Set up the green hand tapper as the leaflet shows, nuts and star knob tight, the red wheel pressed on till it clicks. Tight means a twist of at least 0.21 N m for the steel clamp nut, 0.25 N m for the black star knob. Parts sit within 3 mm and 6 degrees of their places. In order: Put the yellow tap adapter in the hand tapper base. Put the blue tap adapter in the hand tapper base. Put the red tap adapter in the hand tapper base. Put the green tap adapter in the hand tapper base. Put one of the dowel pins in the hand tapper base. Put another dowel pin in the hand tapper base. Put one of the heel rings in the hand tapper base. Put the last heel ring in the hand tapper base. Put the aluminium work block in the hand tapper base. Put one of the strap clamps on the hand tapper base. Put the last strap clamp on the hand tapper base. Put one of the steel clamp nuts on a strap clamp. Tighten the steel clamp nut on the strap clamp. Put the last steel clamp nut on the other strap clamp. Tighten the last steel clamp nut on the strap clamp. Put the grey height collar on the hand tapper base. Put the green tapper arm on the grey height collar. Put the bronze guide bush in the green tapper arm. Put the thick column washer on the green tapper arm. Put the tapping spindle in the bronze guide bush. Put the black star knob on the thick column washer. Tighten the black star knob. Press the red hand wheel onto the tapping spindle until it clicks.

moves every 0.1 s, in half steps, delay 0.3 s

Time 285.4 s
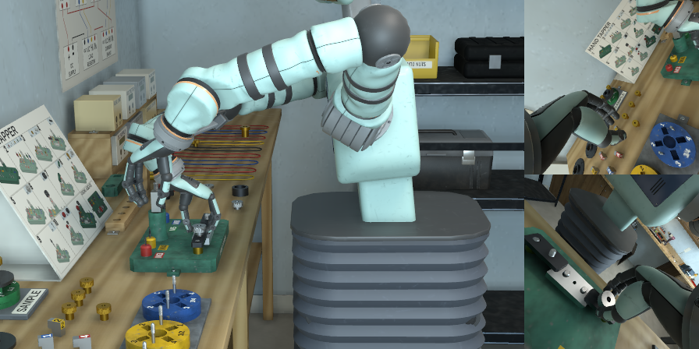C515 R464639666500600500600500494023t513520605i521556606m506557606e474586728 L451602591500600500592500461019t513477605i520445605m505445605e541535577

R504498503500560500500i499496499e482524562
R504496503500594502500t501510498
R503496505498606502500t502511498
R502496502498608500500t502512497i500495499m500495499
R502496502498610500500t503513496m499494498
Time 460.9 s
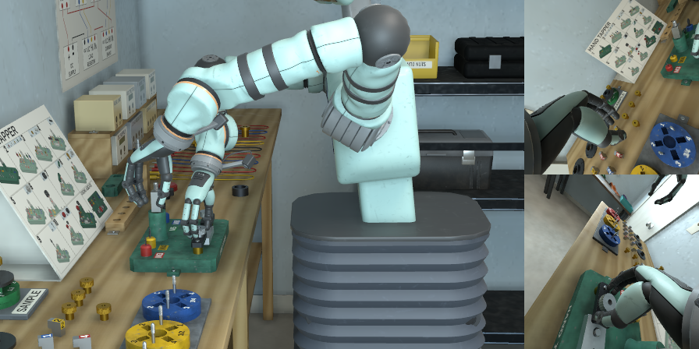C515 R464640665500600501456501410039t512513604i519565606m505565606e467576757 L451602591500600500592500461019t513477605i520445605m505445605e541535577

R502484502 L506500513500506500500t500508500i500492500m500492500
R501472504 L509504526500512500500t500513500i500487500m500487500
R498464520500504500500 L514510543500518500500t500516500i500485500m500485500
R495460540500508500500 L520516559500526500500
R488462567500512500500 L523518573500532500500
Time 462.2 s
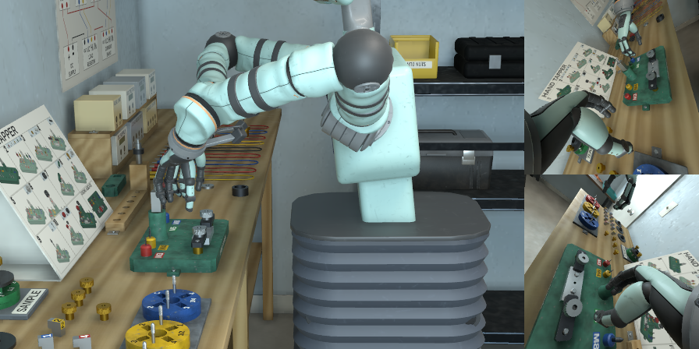C515 R456626699500600499439500421038t513514604i520565606m505565606e476564793 L459613625499600499559500420054t513494605i520428606m505428605e531548570

R484482607500516498500e567474565 L525524584500538500500
R486482607502516500500e570474560 L525524584500536500500
R488480608502518500500e573486556 L525522582500536500500
R494480607500518498500e576490551 L525522582502538500500
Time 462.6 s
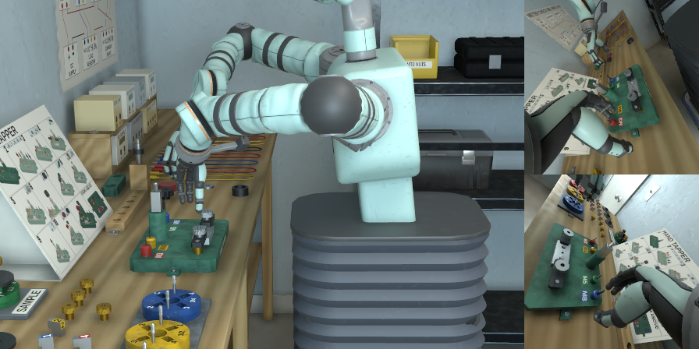C515 R451623722500600499430500429038t513514604i520565606m505565606e490559810 L464619643500600499534500406054t513494605i520428606m505428605e516568568

R499478606500516500500e579484543 L525524582502536500500
R503478606502516500500 L524524578500534500500
R507476605502516500500 L523520573500534500500
R511474604500516500500 L519516561500528500500
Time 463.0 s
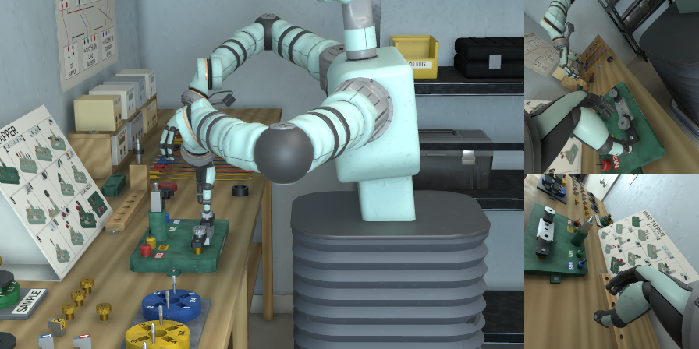C515 R448619746500600499421500438038t513514604i520565606m505565606e508556822 L469625662500600500506500400054t513494605i520428606m505428605e498584575

R516474603500516498500 L516512548500522500500
R520474601502516498500 L512508533502512500500
R522472600502516500500 L509504520502504500500
R526470598500516500500 L505500507
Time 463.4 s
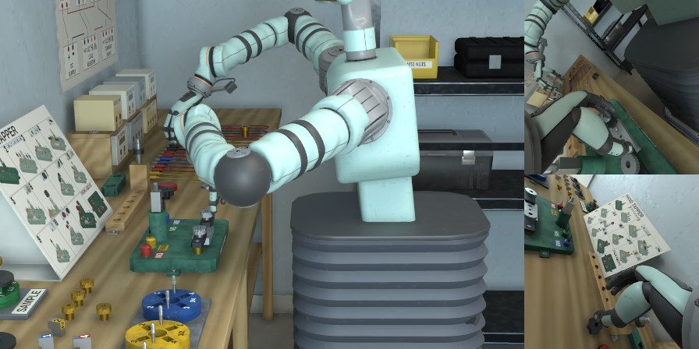C515 R449614770500600499414499449038t513514604i520565606m505565606e527554829 L473630677500600499482499402054t513494605i520428606m505428605e485593587

R531472595500516498500 L504498501
R534472592502516498500
R533474583502514500500
R530478569500512500500
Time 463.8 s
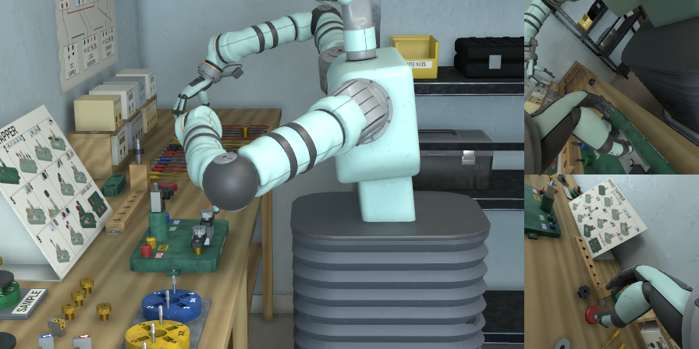C515 R453608793500600499409499460038t513514604i520565606m505565606e544552830 L474631681500600500478500402054t513494605i520428606m505428605e484595589

R525482553500510498500
R516486535
R510490520
hold
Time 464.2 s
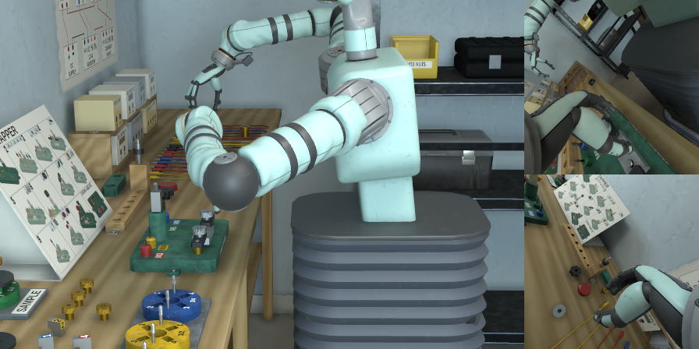C515 R460603811500600499405499469038t513514604i520565606m505565606e554551829 L474631682500600500478500402054t513494605i520428606m505428605e484595589

R504496501
hold
hold
hold
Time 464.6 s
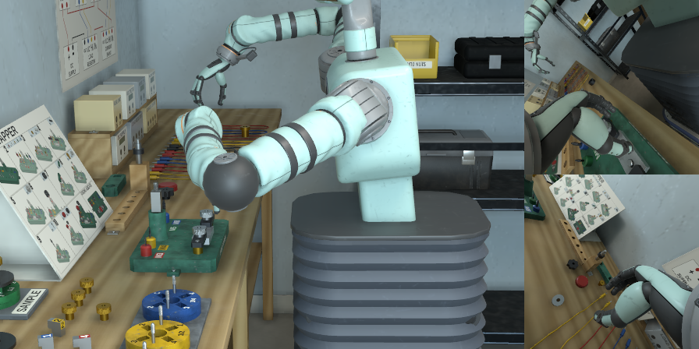C515 R461602815500600500405500470038t513514604i520565606m505565606e555551828 L474632681500600500478500402054t513494605i520428606m505428605e484595589

hold
R501496496 L500498498
R501496494 L501498496
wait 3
B500498500
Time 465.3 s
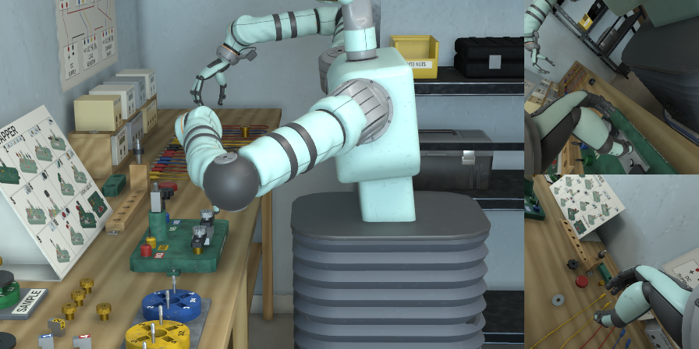C515 R461602814500600500405500470038t513514604i520565606m505565606e555551828 L474632681500600500478500402054t513494605i520428606m505428605e484595589

B500491500
B500482500
B500472500
R502502511 B500463500
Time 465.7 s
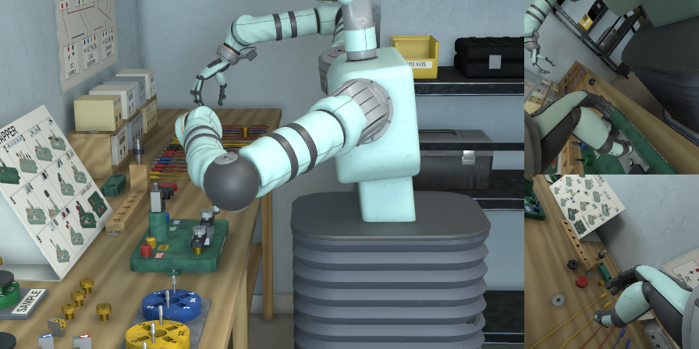C515 R461602815500600500405500470038t513514604i520565606m505565606e555551830 L474632682500600500478500402054t513494605i520428606m505428605e484595591

B500455500
B499449499
B499443499
B500439500
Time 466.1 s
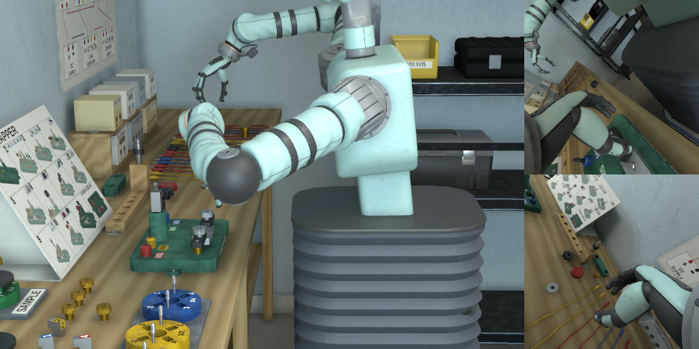C515 R462602831500600500405500470038t513514604i520565606m505565606e556551846 L475632698500600500478500402054t513494605i520428606m505428605e485595607

B500435500
B500433500
B500433500
B499434499
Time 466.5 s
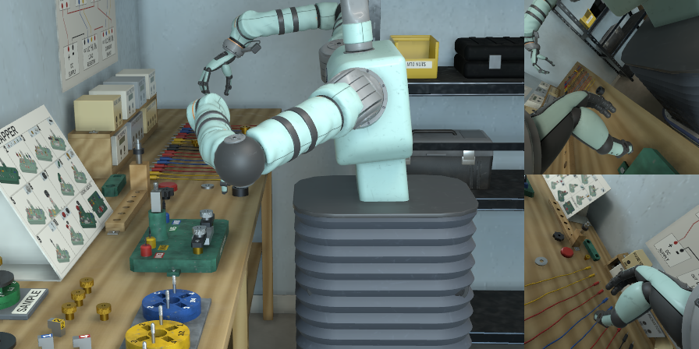C515 R464602858500600500404500470038t513514604i520565606m505565606e558551873 L476632725500600500478500402054t513494605i520428606m505428605e486595633

B499437499
B500441500
B500446500
B500452500
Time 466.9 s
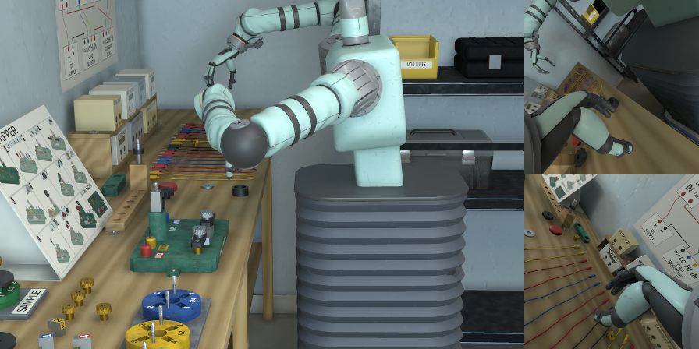C515 R466602889500600499404500471038t513514604i520565606m505565606e560551902 L478631756500600499478499402054t513494605i520428606m505428605e488595663

B500460500
B500468500
B500477500
B500487500
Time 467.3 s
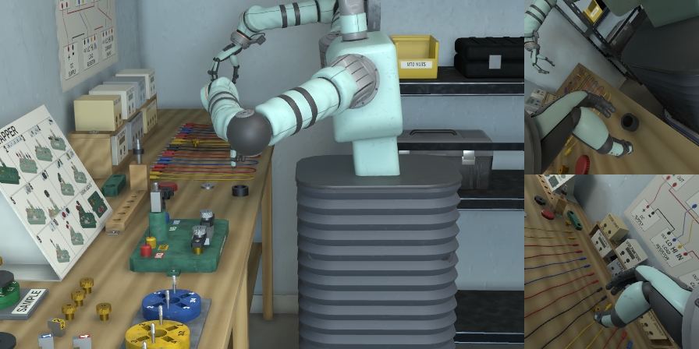C515 R467602911500600499404500471038t513514604i520565606m505565606e561551924 L479632777500600499478499402054t513494605i520428606m505428605e490595684

hold
hold
hold
hold
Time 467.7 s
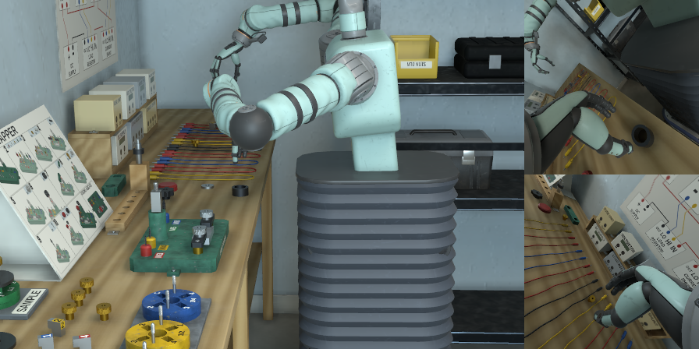C515 R468602917500600500404500471038t513514604i520565606m505565606e562551931 L480631784500600500478500402054t513494605i520428606m505428605e490595691

hold
hold
hold
hold
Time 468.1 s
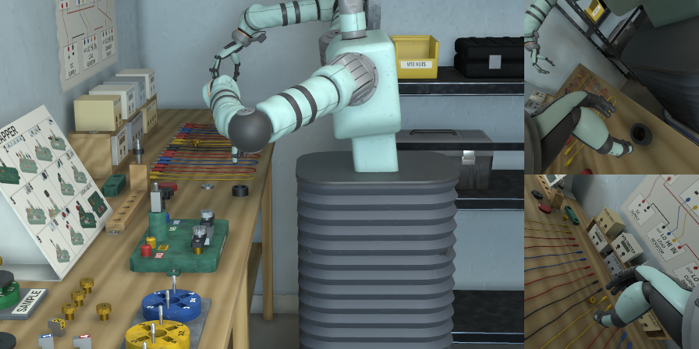C515 R467602916500600500404500471038t513514604i520565606m505565606e562551930 L480632783500600500478500402054t513494605i520428606m505428605e490595691

L501512496
L501526496
L500534498502502500500
L500538498
